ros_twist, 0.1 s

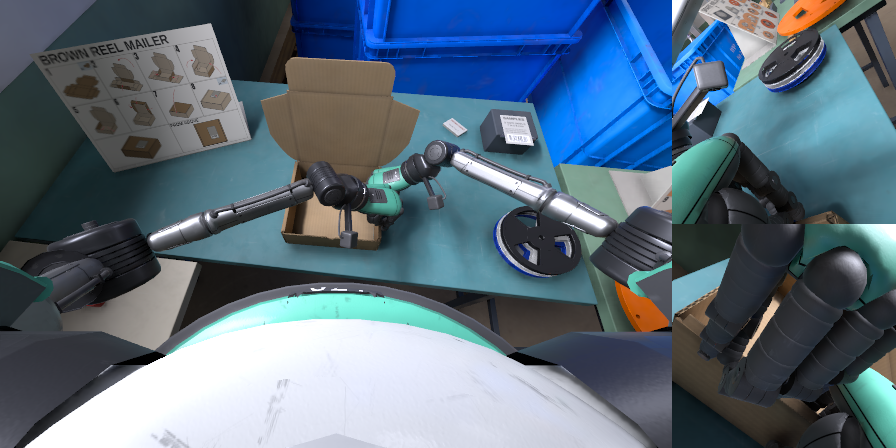R 415 -112 27, 0 1 -100, 4 100 1, 6, tips 15 36 123, 21 57 126, 4 57 125, -13 59 121, -27 56 109. L 333 -113 84, 3 -14 -99, -17 98 -14, 0, tips 11 -46 121, 22 -45 124, 4 -54 125, -13 -51 121, -28 -53 109. Base. Head 0 63. Camera 69 0 626, 44 0 -90, 0 -100 0

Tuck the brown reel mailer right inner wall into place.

right_twist: {linear: {x: 0.000, y: 0.000, z: 0.000}, angular: {x: 0.00, y: 0.00, z: 0.00}}
right_gripper: {position: 0.000}
right_thumb: {thumb_x: 0.000, thumb_y: 0.000, thumb_z: 0.000}
right_index: {index_x: 0.000, index_y: 0.000, index_z: 0.000}
right_middle: {middle_x: 0.000, middle_y: 0.000, middle_z: 0.000}
right_ring: {ring_x: 0.000, ring_y: 0.000, ring_z: 0.000}
right_little: {little_x: 0.000, little_y: 0.000, little_z: 0.000}
left_twist: {linear: {x: 0.003, y: 0.007, z: -0.034}, angular: {x: 0.00, y: 0.00, z: 0.00}}
left_gripper: {position: 0.000}
left_thumb: {thumb_x: 0.000, thumb_y: 0.000, thumb_z: 0.000}
left_index: {index_x: 0.000, index_y: 0.000, index_z: 0.000}
left_middle: {middle_x: 0.008, middle_y: 0.011, middle_z: -0.001}
left_ring: {ring_x: 0.000, ring_y: 0.000, ring_z: 0.000}
left_little: {little_x: 0.000, little_y: 0.000, little_z: 0.000}
cmd_vel: {linear: {x: 0.000, y: 0.000}, angular: {z: 0.00}}
head: {pan: 0.00, tilt: 0.00}
